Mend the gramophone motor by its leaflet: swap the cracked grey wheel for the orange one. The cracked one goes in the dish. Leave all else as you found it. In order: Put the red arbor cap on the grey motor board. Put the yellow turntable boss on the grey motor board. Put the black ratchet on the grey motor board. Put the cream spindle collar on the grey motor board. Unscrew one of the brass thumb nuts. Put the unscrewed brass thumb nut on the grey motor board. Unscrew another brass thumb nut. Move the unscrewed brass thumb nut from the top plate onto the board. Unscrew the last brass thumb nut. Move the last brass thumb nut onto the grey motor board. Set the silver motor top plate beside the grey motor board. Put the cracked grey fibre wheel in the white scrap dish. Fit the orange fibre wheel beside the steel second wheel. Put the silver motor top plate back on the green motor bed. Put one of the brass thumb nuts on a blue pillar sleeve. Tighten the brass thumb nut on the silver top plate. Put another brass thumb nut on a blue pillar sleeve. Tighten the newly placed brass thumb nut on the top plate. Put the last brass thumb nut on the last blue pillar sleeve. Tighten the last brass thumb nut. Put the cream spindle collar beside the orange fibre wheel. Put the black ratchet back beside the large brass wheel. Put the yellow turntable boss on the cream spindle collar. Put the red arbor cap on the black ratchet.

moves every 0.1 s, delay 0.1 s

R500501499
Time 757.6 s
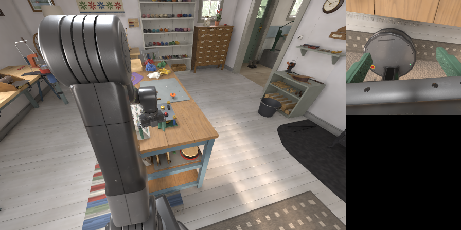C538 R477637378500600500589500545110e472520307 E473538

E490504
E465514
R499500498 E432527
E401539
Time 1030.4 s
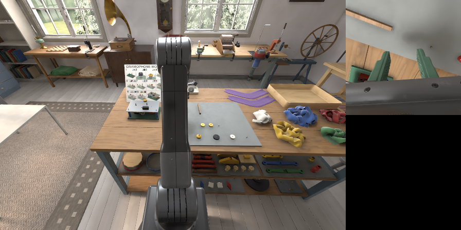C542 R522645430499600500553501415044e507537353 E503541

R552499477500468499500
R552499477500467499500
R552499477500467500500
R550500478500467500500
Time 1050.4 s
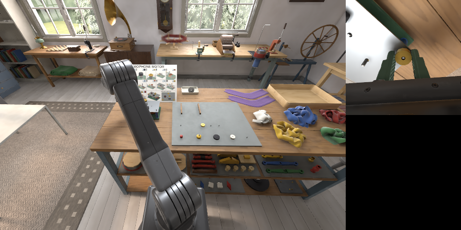C542 R426655435500600500432500427027e458557357 E503541

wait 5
R501498499500500500514
R501498499500500500508
hold
hold
hold
R501499499
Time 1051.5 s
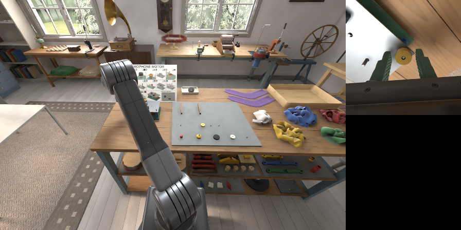C542 R426655435500600500432500427035e458557357 E503541

R501499499500491500500
R501499499500474500500
R501499499500458500500
R501499499500447500500
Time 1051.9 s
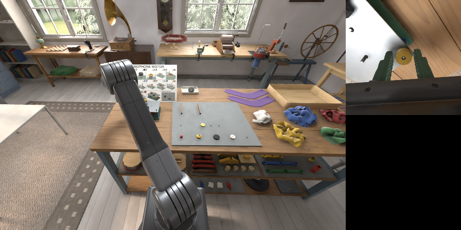C542 R426655435500600500452500412035e458557357 E503541

R501499499500442501500
R500499499500440501500
R501499499500440500500
R501499499500440500500
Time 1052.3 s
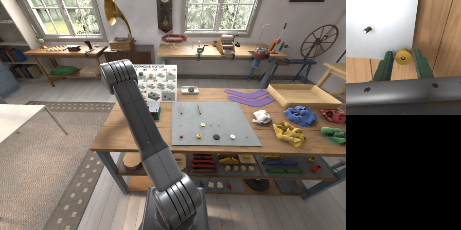C542 R426655435500600500535500406035e458556357 E503541

R501499499500440500500
R501499499500440500500
R501498499500440500500
R501498499500440500500
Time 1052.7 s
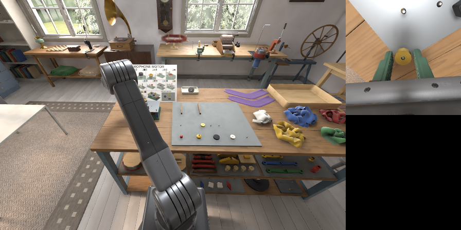C542 R426655435500600500595500468035e458556357 E503541

R501499499500440500500
R500499499500440500500
R500499499500440500500
R501499499500440500500
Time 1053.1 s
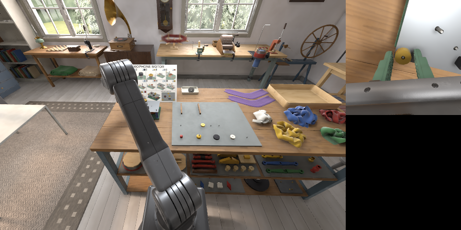C542 R426655435500600500585500553035e458556357 E503541

R501499499500440500500
R501499499500440500500
R501499499500440500500
R501499499500440500500
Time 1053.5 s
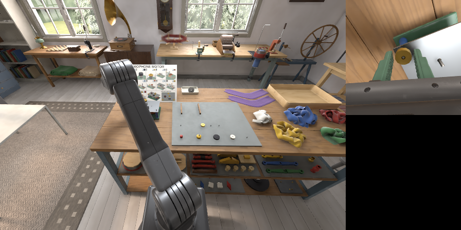C542 R426655435500600500512500599035e458556357 E503541

R501499499500441500500
R501499499500441500500
R501499499500444500500
R501499499500450500500
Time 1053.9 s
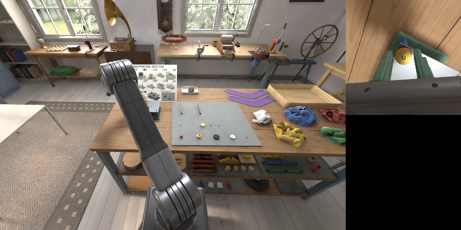C542 R426655435500600500432500573035e458556357 E503541

R501499499500464500465
R501499499500483501500
hold
hold
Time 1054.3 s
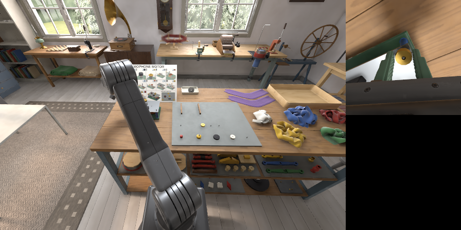C542 R426655435500600500408500538027e458556357 E503541

R501498499500510500500
R501498499500527500500
R501498499500543500500
R501498499500553500500
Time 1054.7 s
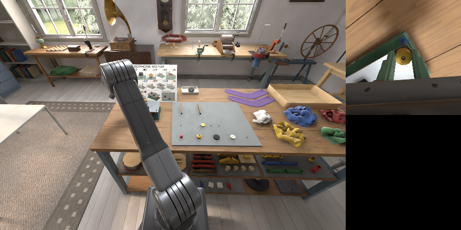C542 R426655434500600500421500561026e458556357 E503541

R501498499500558500500
R502498499500560500500
R502498499500560500500
R502499499500560500500
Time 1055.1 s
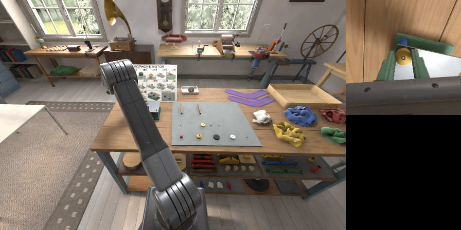C542 R426655435500600500494500600026e459556357 E503541

R502499499500560500500
R501498499500560500500
R501498499500560500500
R501498499500560500500
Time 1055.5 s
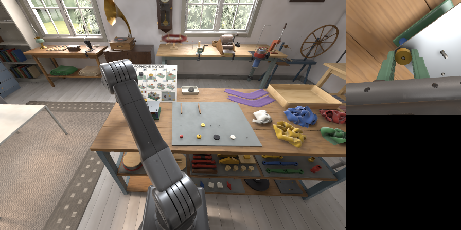C542 R426655435500600500573500568026e458556357 E503541

R501498499500560500500
R501499499500560500500
R501498499500560500500
R501498499500560500500
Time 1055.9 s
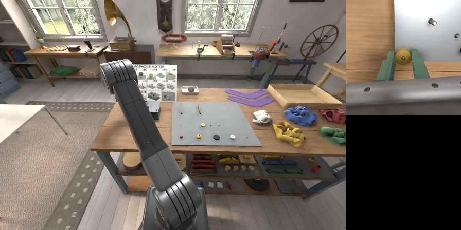C542 R426655435500600500599500486026e458556357 E503541

R501498499500560500500
R501498499500560500500
R501498499500560500500
R501498499500560500500
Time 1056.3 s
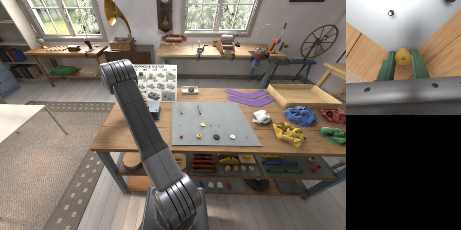C542 R426655435500600500552500414026e458556357 E503541

R501499499500560500500
R501499499500560500500
R501499499500556500500
R501498499500550500500
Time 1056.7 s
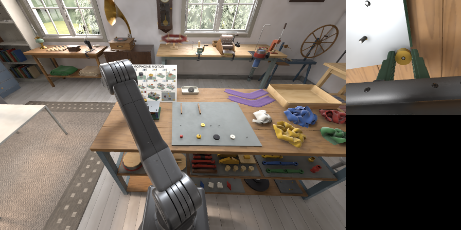C542 R426655435500600500467500406026e458557357 E503541

R501498499500536500500
R501498499500517500500
hold
hold
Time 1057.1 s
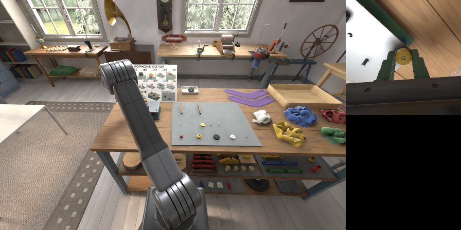C542 R426655435500600500431500427026e458557357 E503541

R501498499500500500515
R501498499500500500509
hold
hold
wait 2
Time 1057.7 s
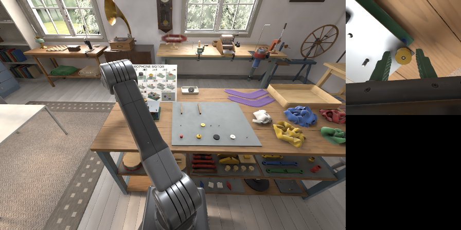C542 R426655435500600500431500427041e458556357 E503541

hold
hold
hold
hold
R501499499500498501500
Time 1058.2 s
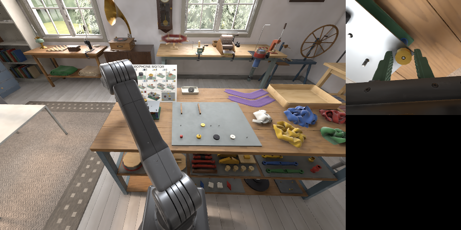C542 R426655435501600500431500427035e458557357 E503541

R501499499500488501500
R501499499500476500500
R500499499500461500500
R500499499500449500500
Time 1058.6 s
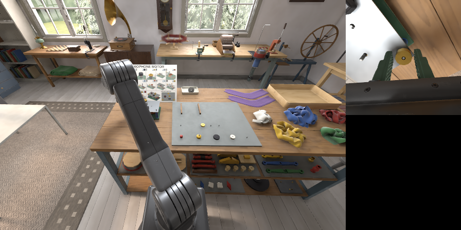C542 R426655435500600500460500408035e458557357 E503541

R501499499500444500500
R501499499500443500500
R501499499500443501500
R501499499500443501500
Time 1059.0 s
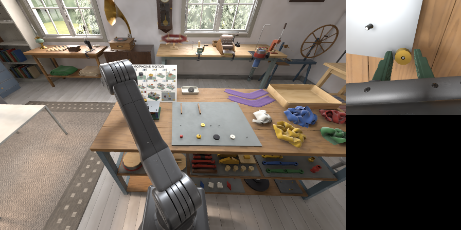C542 R426655435500600500541500409035e458557357 E503541

R501499500500443500500
R501499499500443500500
R501499499500443500500
R501498499500442500500
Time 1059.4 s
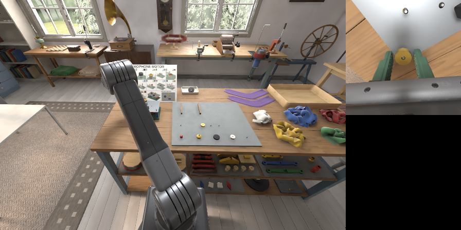C542 R426655435500600500595500470035e458557357 E503541

R501499499500442500500
R501499499500443500500
R501499499500443500500
R501499499500443501500
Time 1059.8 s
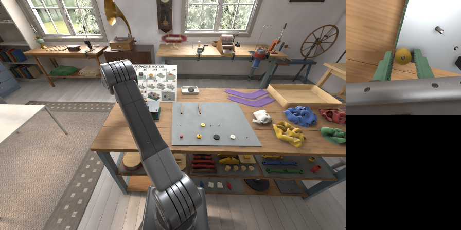C542 R426655435500600500585500552035e458557357 E503541

R501499499500443501500
R501499499500443500500
R500499499500443500500
R500499499500443500500
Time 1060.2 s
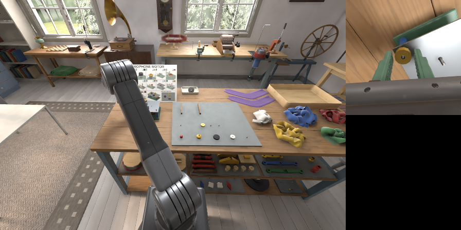C542 R426655435500600499518501598035e458557357 E503541

R501498499501443500500
R501499499501443500500
R501499499500443500500
R501499499500445500500
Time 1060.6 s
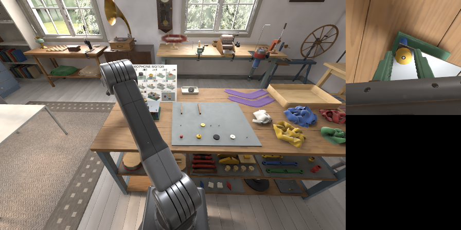C542 R426655435500600500438500579035e458557357 E503541

R501499499500454500500
R501499499500467500465
R501499499500482500500
hold
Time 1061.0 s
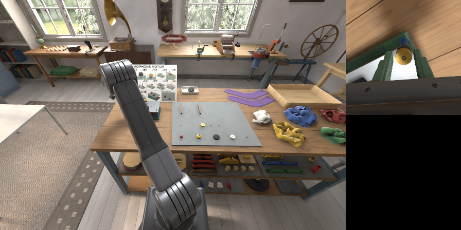C542 R426655435501600500408501539035e458557357 E503541

hold
hold
hold
R501499499500503500500
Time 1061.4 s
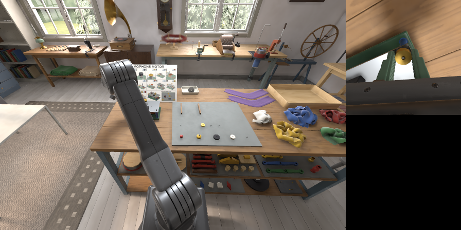C542 R426655435500600500408500538027e458557357 E503541

R501499499500518500500
R501499499500535500500
R501499499500548500500
R501499499500556500500
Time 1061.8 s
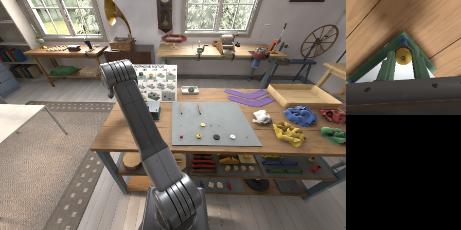C542 R426655435500600500433500575027e458557357 E503541

R501499499500560500500
R501499499500560500500
R501499499500560500500
R501499499500560500500
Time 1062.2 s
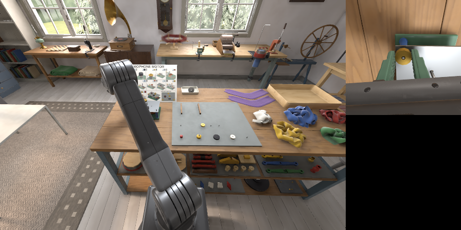C542 R426655435500600500516500599027e458557357 E503541

R501499499500560500500
R501499499500560500500
R501499499500560500500
R501499499500560500500
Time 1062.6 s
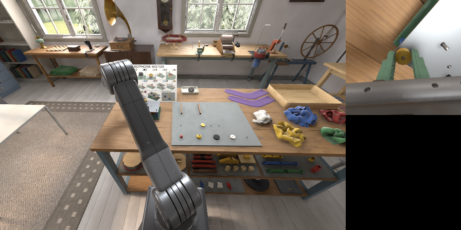C542 R426655435500600500586500550027e458557357 E503541

R501499499500560500500
R501499499500560500500
R501499499500560500500
R501499499500560500500
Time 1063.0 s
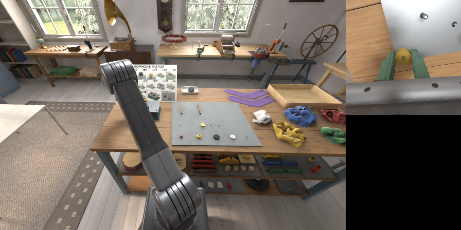C542 R426655435500600500594500465027e458556357 E503541

R501499499500560500500
R501499499500560500500
R501499499500560500500
R501499499500560500500
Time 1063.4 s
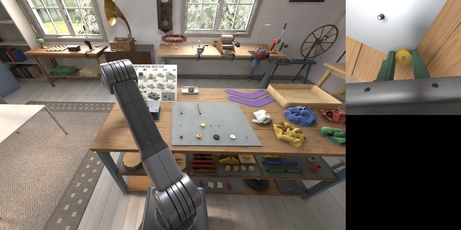C542 R426655435500600500532500405027e458556357 E503541

R501499499500560500500
R501499499500559500500
R501499499500553500500
R501499499500544500500
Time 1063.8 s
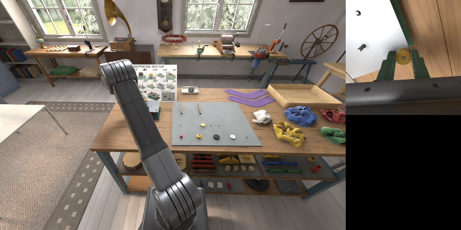C542 R426655435500600500450500413027e458556357 E503541

R501499499500526500500
hold
hold
hold
